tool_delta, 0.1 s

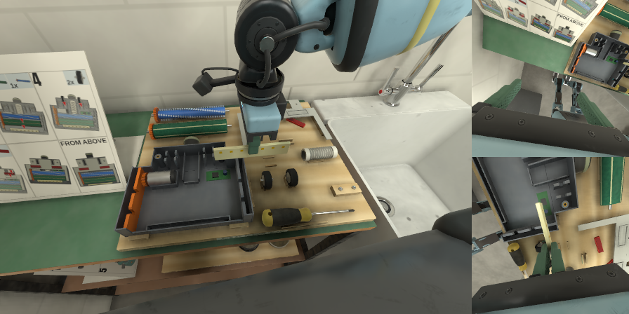R 34 285 252, 0 100 1, -11 -1 99, 6. L -320 100 94, 0 100 0, 98 0 21, 110. Base. Head -12 52. Camera 411, 0 79 62, 100 0 0

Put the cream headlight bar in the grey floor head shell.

R543466499500500500494 L500500500 B500500500
